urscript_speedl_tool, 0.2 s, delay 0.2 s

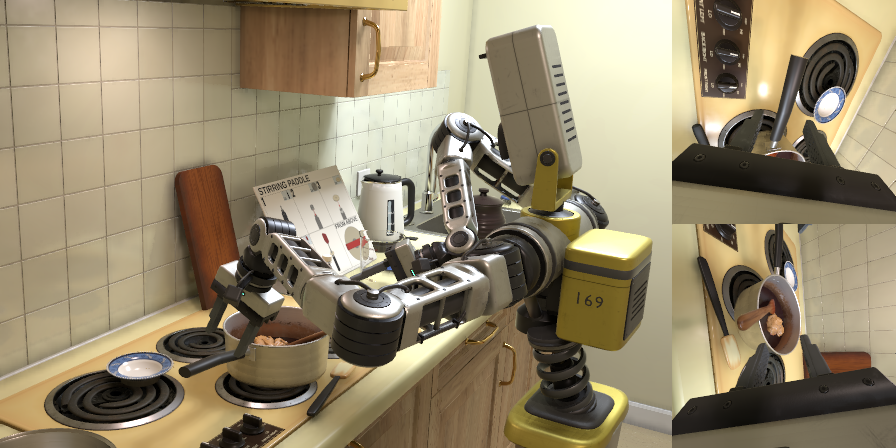R 68 493 1409, -88 47 9, -46 -88 11, 44. L -164 524 1240, -37 91 20, -78 -42 47, 56. Base. Camera 673, 1 25 97, 100 -4 0

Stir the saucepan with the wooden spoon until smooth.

speedl(in_tool([0.005, -0.050, 0.055, 0.00, -0.02, 0.01]), a=5) # right
rq_move(152) # right
speedl(in_tool([0.005, -0.007, 0.050, 0.00, 0.00, 0.00]), a=5) # left
rq_move(124) # left
set_base([0.000, 0.000, 0.00])
